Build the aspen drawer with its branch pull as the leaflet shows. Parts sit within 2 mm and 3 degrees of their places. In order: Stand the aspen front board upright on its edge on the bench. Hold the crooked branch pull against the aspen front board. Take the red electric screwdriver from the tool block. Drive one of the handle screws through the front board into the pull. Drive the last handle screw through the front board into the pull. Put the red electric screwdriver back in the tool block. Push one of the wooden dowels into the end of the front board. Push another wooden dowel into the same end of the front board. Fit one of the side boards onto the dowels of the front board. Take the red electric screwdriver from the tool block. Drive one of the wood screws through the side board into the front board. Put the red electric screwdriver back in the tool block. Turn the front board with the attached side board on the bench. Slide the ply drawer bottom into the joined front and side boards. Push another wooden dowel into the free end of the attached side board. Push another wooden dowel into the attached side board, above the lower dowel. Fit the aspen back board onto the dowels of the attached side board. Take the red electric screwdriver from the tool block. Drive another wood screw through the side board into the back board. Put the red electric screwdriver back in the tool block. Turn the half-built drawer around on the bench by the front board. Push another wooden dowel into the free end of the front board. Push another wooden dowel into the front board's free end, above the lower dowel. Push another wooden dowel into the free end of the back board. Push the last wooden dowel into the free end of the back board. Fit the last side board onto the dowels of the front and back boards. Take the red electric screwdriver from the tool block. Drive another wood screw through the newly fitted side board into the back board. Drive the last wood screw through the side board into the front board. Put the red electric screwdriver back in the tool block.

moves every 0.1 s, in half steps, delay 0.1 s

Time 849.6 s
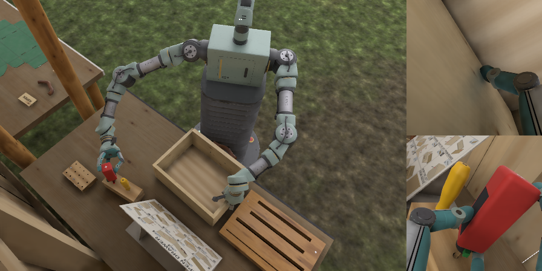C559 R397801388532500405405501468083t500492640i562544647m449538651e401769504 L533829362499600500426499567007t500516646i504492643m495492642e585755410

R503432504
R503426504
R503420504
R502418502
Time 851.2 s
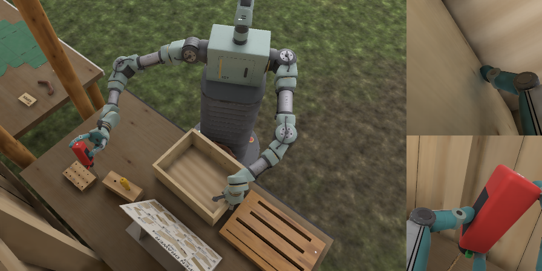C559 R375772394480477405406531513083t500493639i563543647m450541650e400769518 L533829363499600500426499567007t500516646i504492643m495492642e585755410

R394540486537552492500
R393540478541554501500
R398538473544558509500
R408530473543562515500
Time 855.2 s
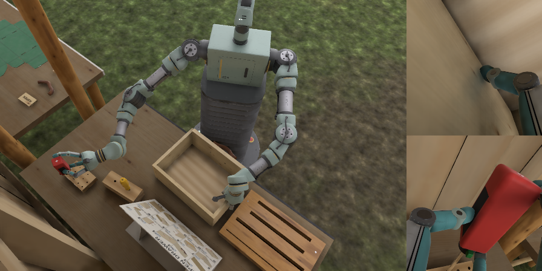C559 R344794386410500457457499590083t500493639i564542647m451541650e414780479 L533829363499600500426499567007t500516646i504492643m495492642e585755410

R502482502
R503472504
R503464504
R503460504
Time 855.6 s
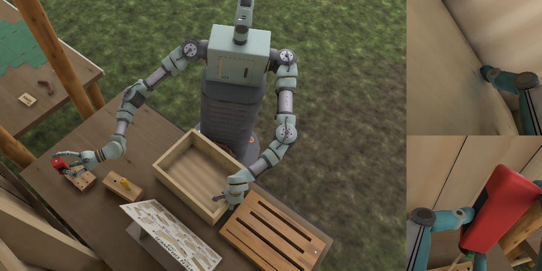C559 R344793386410501457457499590083t500493639i564542647m450541650e414779480 L533829362499600500426499567007t500516646i504492643m495492642e585755410

R503466504
R503470504
hold
hold
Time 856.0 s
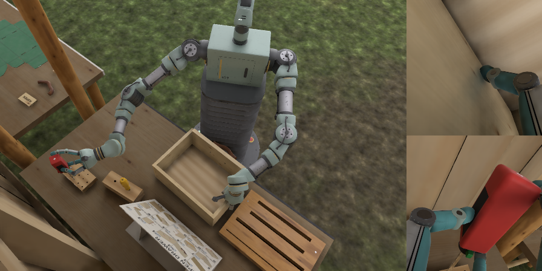C559 R344788386410501457457499590083t500493639i564542647m450541650e413778480 L533829362499600500426499567007t500516646i504492643m495492642e585755410

R502490502500500502500
hold
hold
hold
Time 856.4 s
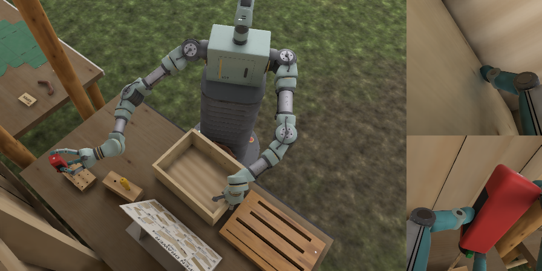C559 R344788386410500457457499590083t500493639i564542647m450541650e412777481 L533829362499600500426499567007t500516646i504492643m495492642e585755410

L503496504
hold
hold
hold
R505488503 Lt500463473i468523463m531522466
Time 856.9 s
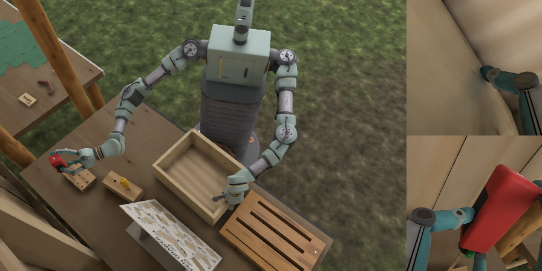C559 R344788386410500457457499590083t500493639i564542647m450541650e412778481 L533829362499600500426499567007t500516646i504492643m495492642e585755410

R505480503 Lt500483492i484512488m515511489
R507468505500500498500 L501496506t500501500i501500500m499500500
R512456508499500492500 L499492506t500502500i503499500m497499500
R525452518496502478500 L499480506t500503500i504499500m496499500
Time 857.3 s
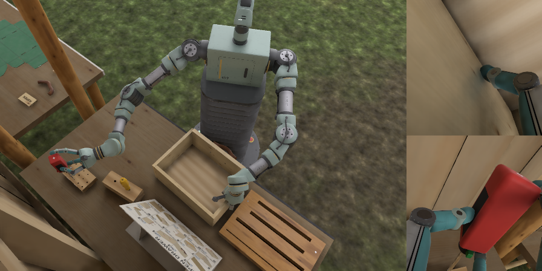C559 R344786386410500457457499590083t500493639i564542647m450541650e412777481 L533829362499600500426499567009t500517647i505491644m494491643e585755409

R541450527494502465500e474470525 L499462506t500503499i504499499m496499499
R559456539491502449500e465456534 L501430506t500510499i514496501m487496501
R575460548491502437500e463450535 L501400506t500517500i525491502m476491503
R588466550496502428500 L505374505t500523500i536485501m466486502
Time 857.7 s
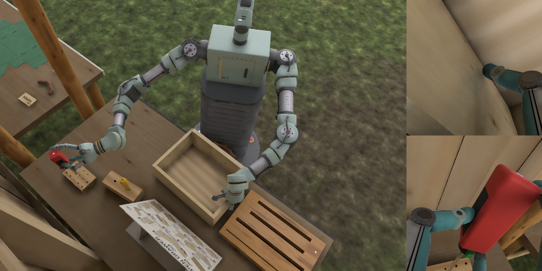C559 R349780389410512458458507591083t500493639i564542647m450541650e408773485 L532825363499600500426499567021t500522646i511488644m488488643e586752409

R596472551499502425500 L511362504500504500500t500526500i534485500m468486501
R603478543505502424500 L531370501500514500500t500518500i519491500m482491500
R610482538509504423500 L553390499500528500500i506497501m494496501
R617488529515506424500 L585420500500548500500i499500501
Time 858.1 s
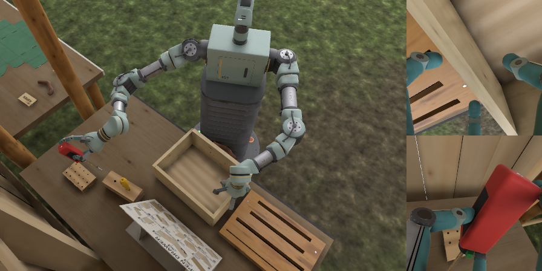C559 R362777396420543458466524591083t500493639i564542647m450541650e404768489 L533807363499600499427500568089t500550647i547473646m454474646e590741408

R625496519520508426500 L611446499500564500500
R633504508524512427500 L632464500500574500500
R639510496526514429500 L642474498500580498500
R643514484527518432500e529444410 L644478500500582498500
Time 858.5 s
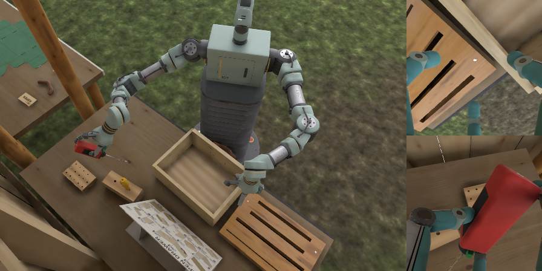C559 R379778400442574466479527594083t500493639i564542647m451541650e406766483 L547796363499600499448500586090t500553647i546473647m454473647e603736408

R646516473527524434500e524418415 L644478500500582498500
R648516464528528438500e526406416 L640478498500582498500
R645516459526534441500e538414412 L634480499500578498500
R642514453523536443500 L613482499500566498500
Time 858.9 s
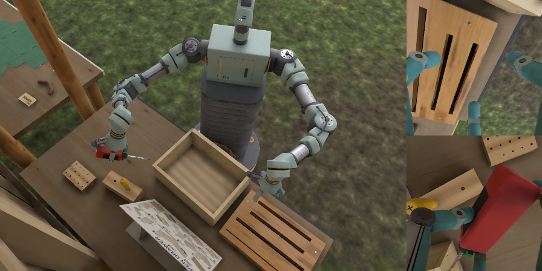C559 R401782397468593482497518598083t500493639i564542647m451541650e410757471 L568793362499600499488500599090t500553647i546473647m454473647e620738412

R633510449519536448500 L587486501500550500500
R612506454515532457500 L555490501500532500500
R587504463511524468500
R553500479507516481500
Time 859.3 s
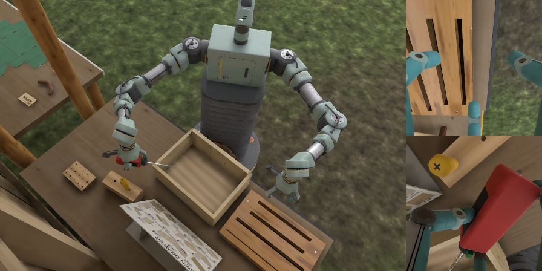C559 R422785390493600496518505598083t500493639i564542647m451541650e417748459 L583792361499600499518501598090t500553647i546473647m454473647e630739415

hold
hold
hold
hold
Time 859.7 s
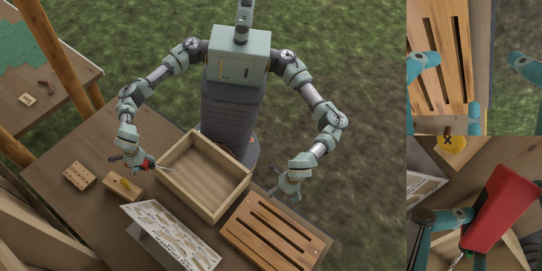C559 R429786387502600499525500597083t500493639i564542647m451541650e420747455 L584791361500600500521501598090t500553647i546473647m454473647e630739416

hold
hold
R502496502
hold
R502496502
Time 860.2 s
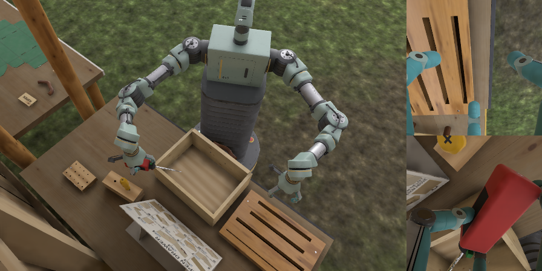C559 R429786387502600499525500597083t500493639i564542647m451541650e420747455 L584791361500600500521501598090t500553647i546473647m454473647e630739416

hold
hold
B500499495
B500495482
B500489463
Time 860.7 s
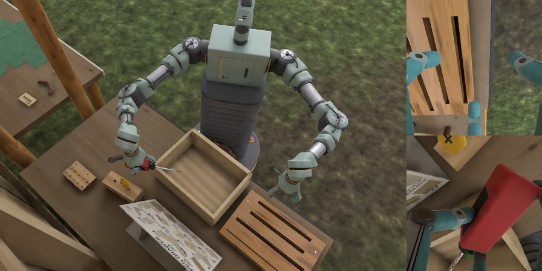C559 R429786387502600499526500597083t500493639i564542647m451541650e420747455 L584791361500600500521501598090t500553647i546473647m454473647e630739415

B500484446
B500481437
L493494504499500498500 B499480436
B499482443
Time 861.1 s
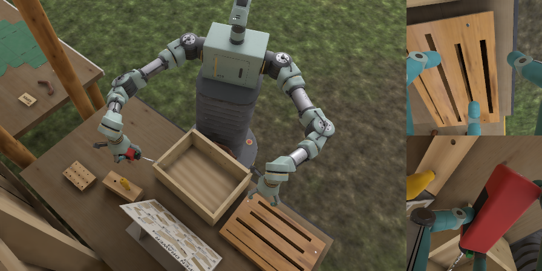C559 R407786403501600499538500592083t500493639i564542647m451541650e408748472 L558791358499600500534501594090t500553647i546473647m454473647e610739406

R508492504 B500487457
B500494476
B500496486
B501494479
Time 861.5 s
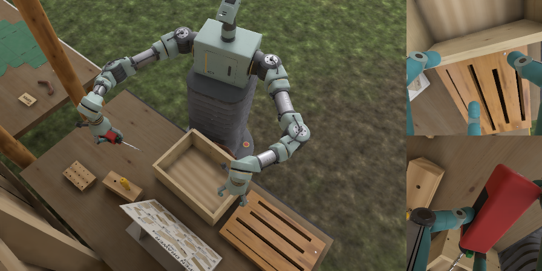C559 R387786423502600498549500587083t500493639i564542647m451541650e397747491 L531791359500600499545500589090t500553647i546473647m454473647e590739399

B504489461
B505485444
B505481436
B504481436
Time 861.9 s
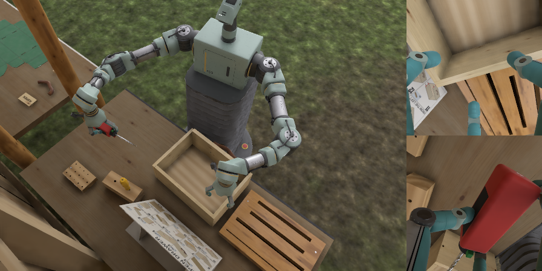C559 R377786436501600499557500582083t500493639i564542647m451541650e391748503 L514792359499600500553501585090t500553647i546473647m454473647e575739395

B504483446
B503489461
B501495481
hold
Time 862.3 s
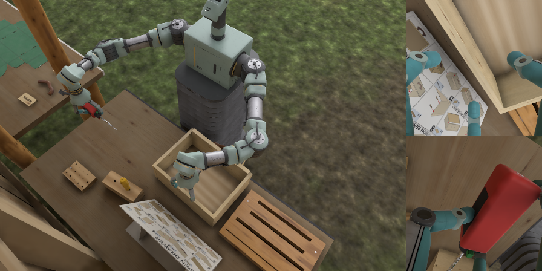C559 R357787464502600498569500572083t500493639i564542647m451541650e383748527 L481791366500600499566500575090t500553647i546473647m454473647e548739391

hold
hold
hold
hold
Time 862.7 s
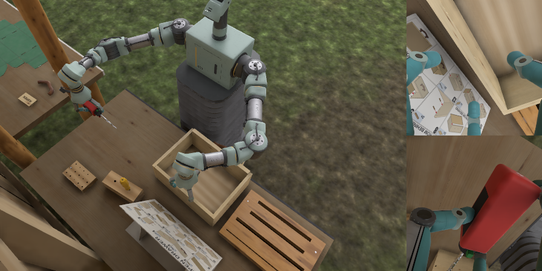C559 R358786464501600499570500572083t500493639i564542647m451541650e384747528 L481792366499600500566500575090t500553647i546473647m454473647e547739391

hold
hold
hold
hold
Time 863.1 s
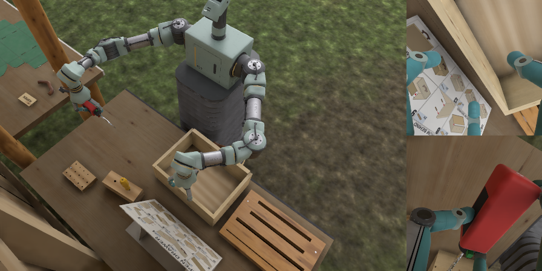C559 R357786465501600498570500572083t500493639i564542647m451541650e384748528 L480791366500600500566500575090t500553647i546473647m454473647e547739391

hold
hold
hold
R515504493 L512504493
R529518482 L526512481
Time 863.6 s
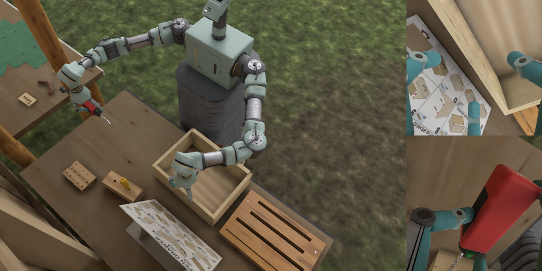C559 R357786465501600499570500572083t500493639i564542647m451541650e384748528 L480791366500600500566500575090t500553647i546473647m454473647e547739391

R554540461 L546524462
R574558442 L560532451
R591574428 L562534449
R600582421 L553528457
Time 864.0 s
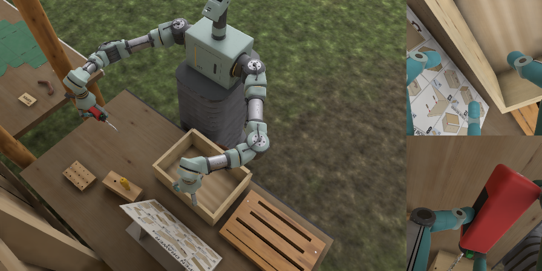C559 R364793459501600499570500572083t500493639i564542647m451541650e385751526 L486795361500600500566500575090t500553647i546473647m454473647e550741391

R604586418 L535516474
R605586417 L520508486
R606588418
R605586420
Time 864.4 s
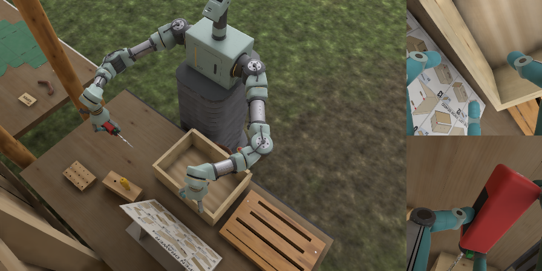C559 R379806446501600499570500572083t500493639i564542647m451541650e389759517 L491798356500600500566500575090t500553647i546473647m454473647e554743391

R599578425
R586564432
R569544446e551536445
R552524460
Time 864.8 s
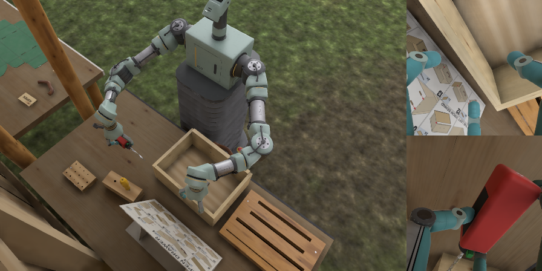C559 R394818435501600499570500572083t500493639i564542647m451541650e397768507 L492798356500600500566500575090t500553647i546473647m454473647e554744391

R537510475
R521500485
R513496494499500498500
hold
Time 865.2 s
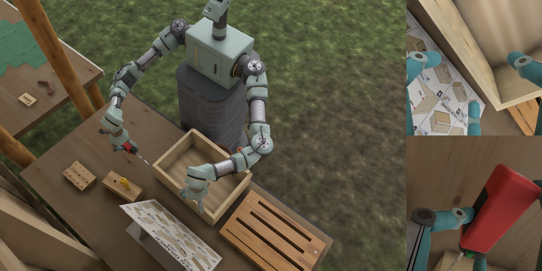C559 R399821430501600499570500572083t500493639i564542647m451541650e402771501 L492798356500600500566500575090t500553647i546473647m454473647e554744391

R503494500
hold
hold
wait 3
R499494506
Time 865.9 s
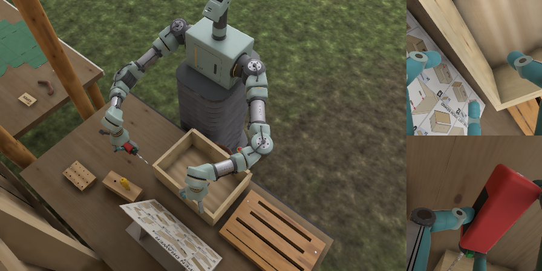C559 R400821430502600498570500572083t500493639i564542647m451541650e402771501 L492798356500600500566500575090t500553647i546473647m454473647e554744391

L499494506
hold
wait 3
L497510500t500492500i493504500m507504500
L493526495t500488500i490506500m510506500
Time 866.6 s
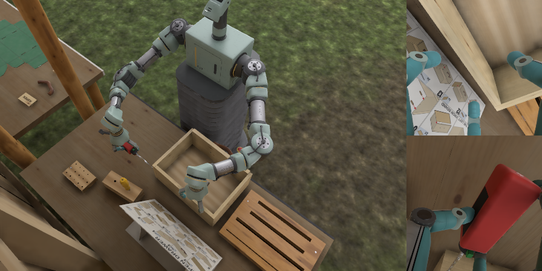C559 R399821430502600498570500572083t500493639i564542647m451541650e402771501 L492798356500600500566500575090t500553647i546473647m454473647e554743391

L492558494t500488500i490506500
L492586494t500488500i490506500m510506500
L495610497t500488500i489506500m511507500
L497620500500500500500t500487500i489506500m511507500
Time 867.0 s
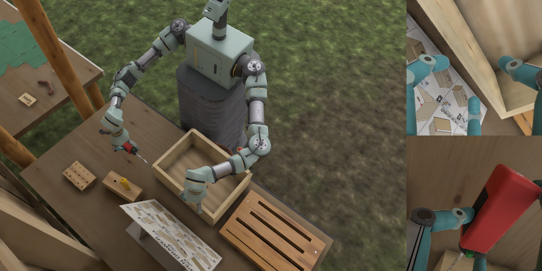C559 R399821430502600498570500572083t500493639i564542647m451541650e402771501 L491805355500600500566500575066t500540647i536479647m464479647e552747391

L500610500t500487500i489506500m511507500
L503594503t500487500i489507500m512507500
L503568503t500487500i489507500m512507500
L501548504t500488499i489507499m512507499
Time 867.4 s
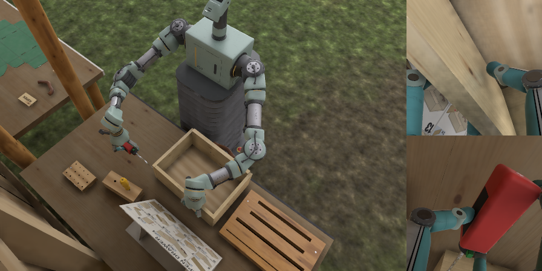C559 R399821430502600498570500572083t500493639i564542647m451541650e402771501 L490822354500600500566500575036t500524647i523486647m477487647e550757393

L500534503t500499499i490506499m506503499
L500526503i499501500m506504499
L500526503t500479489i481512487m520513486
L503524503t500462476i466522467m536523466
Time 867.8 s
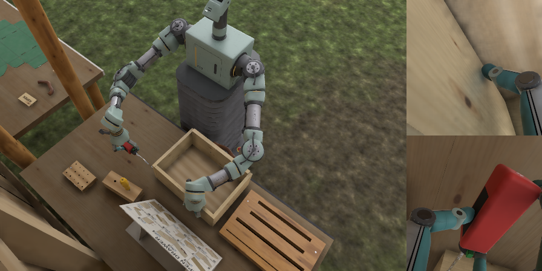C559 R399821430502600498570500572083t500493639i564542647m451541650e402771501 L490829354500600500566500575018t500520647i513491647m486491647e549761394

L503526503t500453461i458526447m541526446
L503528503t500455462i463525451m537525450
Li464525452
Lm536525451
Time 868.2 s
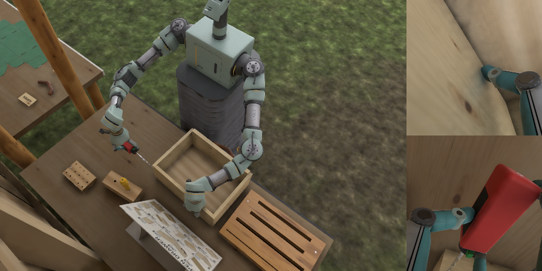C559 R399821430502600498570500572083t500493639i564542647m451541650e402771501 L490829354500600500566500575007t500517646i505493642m496493642e548761394

L503528503
Li464525453
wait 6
R505496496
R506496495
R509496492
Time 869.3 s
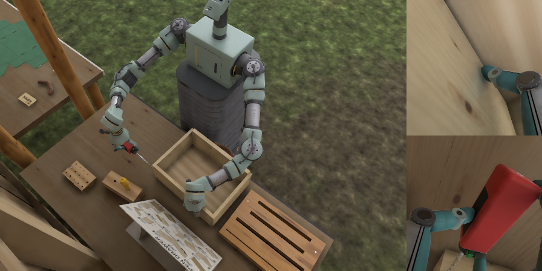C559 R399821430502600498570500572083t500493639i564542647m451541650e402771501 L490829354500600500566500575007t500517646i505493642m496493642e548761394

R511496491
R510496490
R508496491501502502500
R506498492
